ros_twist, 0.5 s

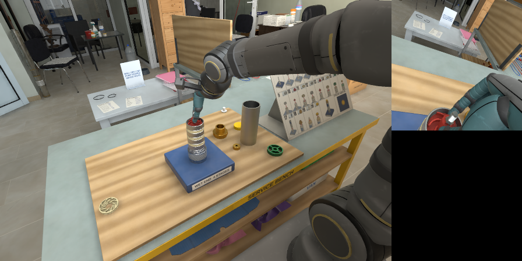R 462 64 979, 14 26 -96, 88 -47 0, 8, tips 13 24 104, 13 50 105, 6 38 53. Base. Camera 7 295 1273, 74 -37 -56, -49 -87 -7

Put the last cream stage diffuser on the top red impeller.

twist: {linear: {x: -0.006, y: 0.109, z: 0.081}, angular: {x: 0.04, y: -0.01, z: 0.11}}
gripper: {position: 0.039}
thumb: {thumb_x: 0.000, thumb_y: -0.043, thumb_z: 0.000}
index: {index_x: -0.001, index_y: 0.048, index_z: 0.000}
middle: {middle_x: 0.000, middle_y: -0.003, middle_z: 0.015}
cmd_vel: {linear: {x: 0.000, y: 0.000}, angular: {z: 0.000}}
